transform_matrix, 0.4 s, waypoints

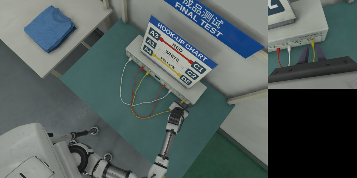R 902 -42 86, 61 21 -76, 33 -94 1, 26. Base. Camera 561 1 1141, 11 19 -98, 87 -50 0
matrix: 0.718 0.332 0.612 0.902 0.257 -0.943 0.210 -0.042 0.647 0.007 -0.762 0.086; gripper: 0.026
base: 0.000 0.000 0.000

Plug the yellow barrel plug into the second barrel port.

matrix: 0.688 0.331 0.646 0.849 0.243 -0.944 0.224 -0.060 0.684 0.003 -0.729 0.152
